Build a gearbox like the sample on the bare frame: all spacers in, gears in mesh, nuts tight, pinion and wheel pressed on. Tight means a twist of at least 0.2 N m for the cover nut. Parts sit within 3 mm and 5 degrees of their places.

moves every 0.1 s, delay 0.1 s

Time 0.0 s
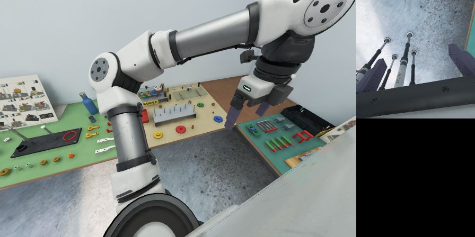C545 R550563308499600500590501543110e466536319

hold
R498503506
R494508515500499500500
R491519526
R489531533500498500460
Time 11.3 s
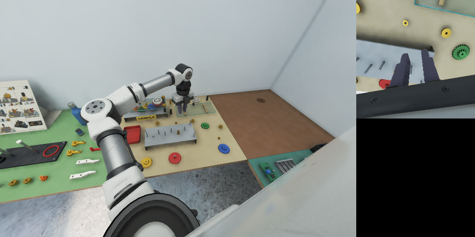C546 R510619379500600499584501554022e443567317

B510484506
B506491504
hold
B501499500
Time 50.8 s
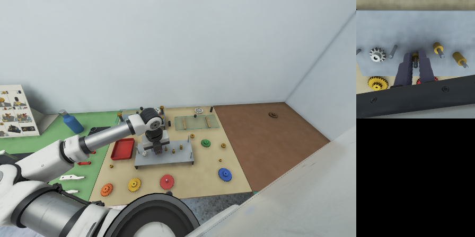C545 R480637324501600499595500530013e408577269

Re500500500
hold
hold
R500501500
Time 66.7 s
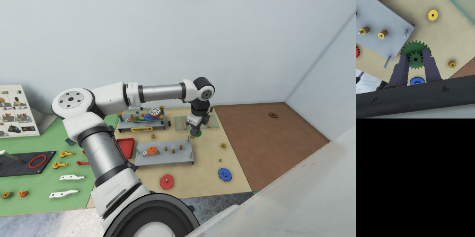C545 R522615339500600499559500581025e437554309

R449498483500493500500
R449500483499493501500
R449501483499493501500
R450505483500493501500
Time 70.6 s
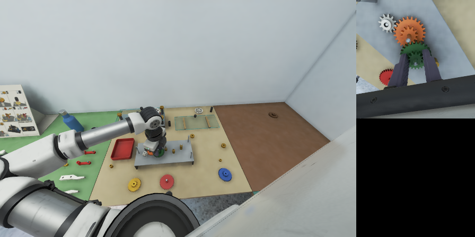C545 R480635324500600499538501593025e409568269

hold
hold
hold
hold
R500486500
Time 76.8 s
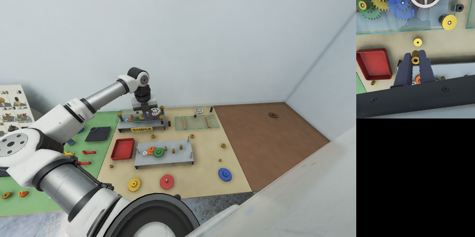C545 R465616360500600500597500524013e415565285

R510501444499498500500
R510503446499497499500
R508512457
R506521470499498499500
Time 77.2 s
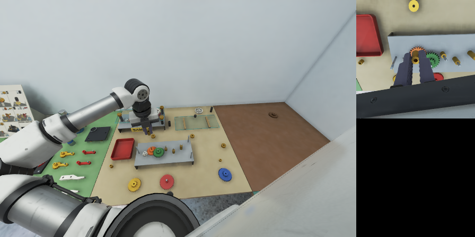C545 R469616339500600500596500527013e409565269

R503523484
R501519495
R500510500
R500503500
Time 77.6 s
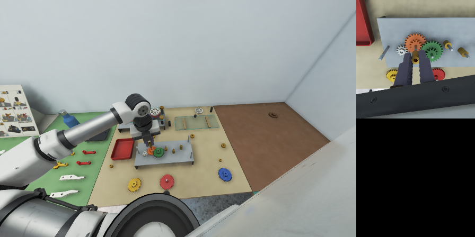C545 R471625328501600499596499530013e407569263

hold
R500500500
hold
R501501500
R501503500
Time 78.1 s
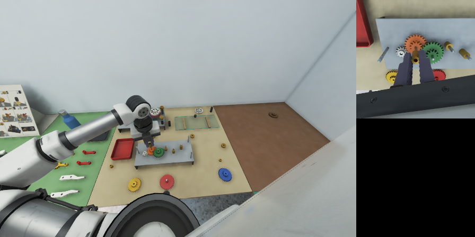C545 R471625328501600499596499530013e407570263

R500504500
R500504500
R500504500
R500504500
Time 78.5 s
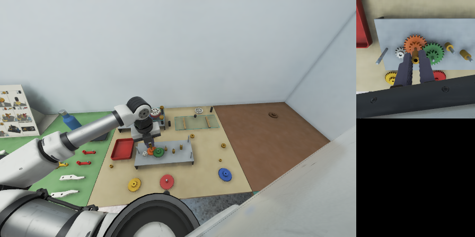C545 R471627327501600499596499530013e407570263

R500504500
R500503500
hold
hold
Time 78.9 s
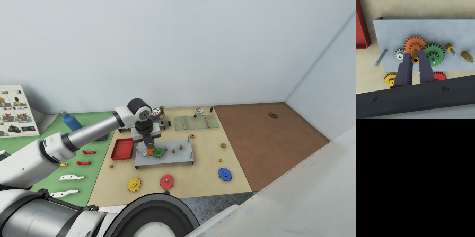C545 R471629328501600499596499530013e407571263

hold
R500506500
R500511500
R500511500
R500506500500500500515
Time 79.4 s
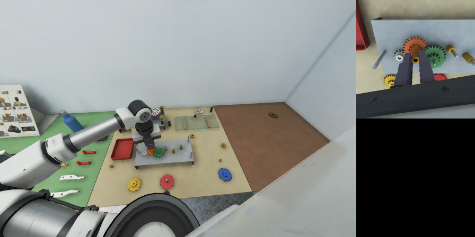C545 R471631328501600499596499530013e407572263

R500502500500500500509
R500501500
hold
hold
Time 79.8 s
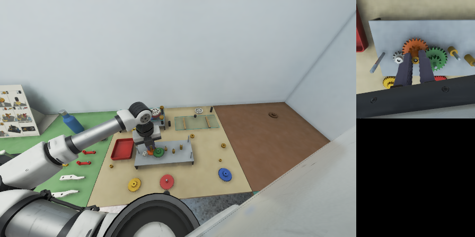C545 R471632328501600499596499530013e407573264

hold
hold
hold
R500486500
R499472502
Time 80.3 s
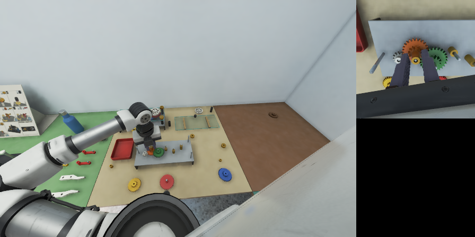C545 R471633327501600499596499530022e407573263

R495462511500501500500
R490461522
R483470534500502500500
R478482543500502500508
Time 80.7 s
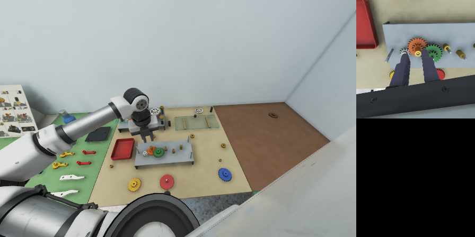C545 R469620331501600499596499529022e408566265

R476492548500502501500
R476498549500502501500
R476501549500502500500
R475502549501502500500
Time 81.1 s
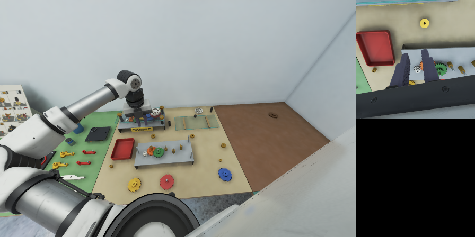C545 R459613352501600499597500526023e412564276

R475501549501502501500
R475501549501502501500
R476502549501502501500
R475504549501502501500
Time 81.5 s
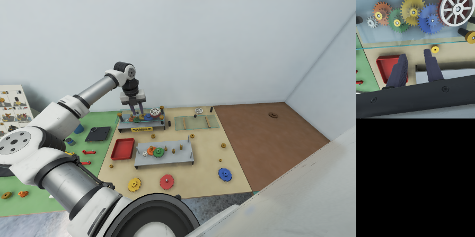C545 R449613373501600499597499523030e418565289

R475509549501502501500
R477516547500502500500
R480527541500502501500
R483535533501502501500
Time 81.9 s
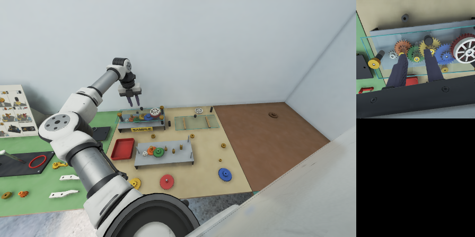C545 R439617394501600499598499520030e428568305

R488539521501502501500
R494538511501502501500
R497531505
R499521502
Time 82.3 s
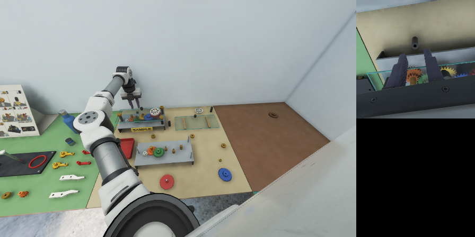C545 R434630404501600499599499517030e436576314

R500510500
R500504500
hold
hold
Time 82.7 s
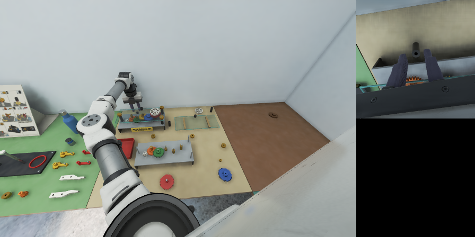C545 R433637404500600499599500516030e436578314

R500505500
R500510500
R500515500
R500516500
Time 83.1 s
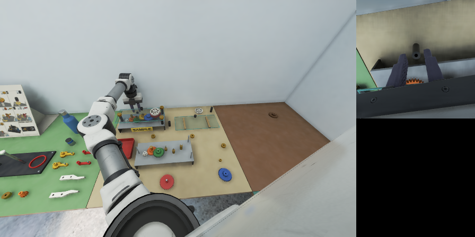C545 R433639405500600500599500516030e436580314

R500512500
R500507500
hold
hold
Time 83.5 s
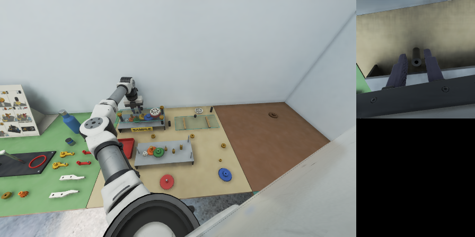C545 R433645404500600500599500516030e436582314

R500500500500500500470
hold
hold
hold
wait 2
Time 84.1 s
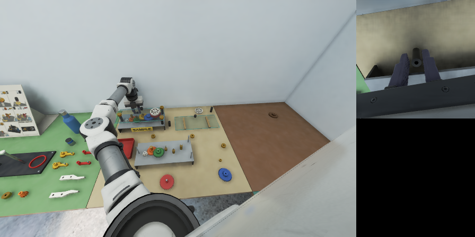C545 R433645404500600500599500516017e436582314

hold
hold
R500486500
R500471500500499500500
R500456500
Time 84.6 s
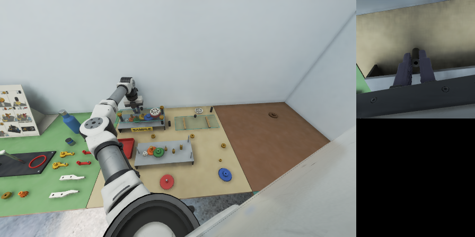C545 R433645404500600499599500516014e436581314

R500450499500498500500
R502448494500497500500
R505452486500497500500
R508466470500498500500
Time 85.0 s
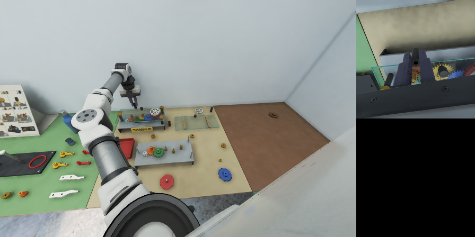C545 R434623403500600500598500520014e436571313

R512482456499498500500
R514493448499497499500
R515497446499497499500
R515498446499498499500e473503457
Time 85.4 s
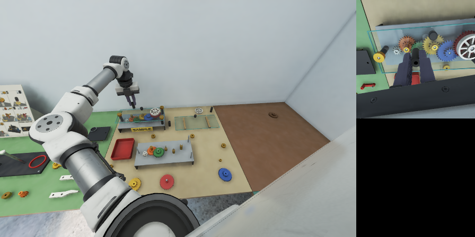C545 R438613387499600500597501523014e423565298

R515499446499498499500e477503458
R515500446499497499500
R515499446499497499500
R515499446499498499500
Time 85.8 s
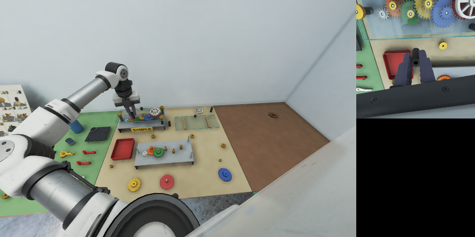C545 R444612363500600500596500527014e413565279

R515499447499498499500
R516499447499497499500
R515500448499497499500
R513505455499498499500
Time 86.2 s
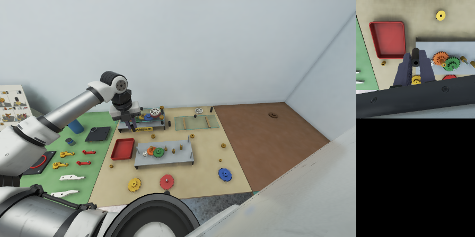C545 R451611340500600500595500531014e408564262

R510510465499498500500
R506514480
R502515493
R500511500500500499500
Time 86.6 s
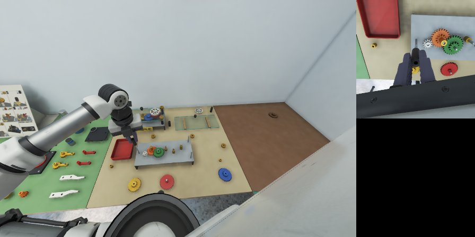C545 R455614326500600499594501533014e406566250

hold
hold
hold
hold
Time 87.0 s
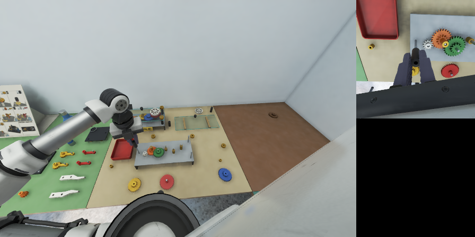C545 R455617325501600499594500533014e406568250

R500502500
R500503500
R500504500
R500504500
R500504500
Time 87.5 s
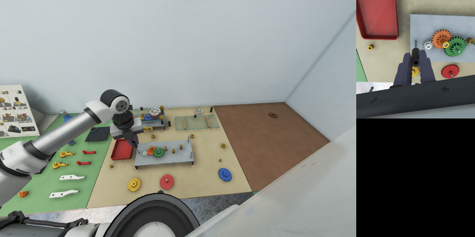C545 R455618325501600499594500533014e406568250

R500504500
R500503500
R500502500
hold
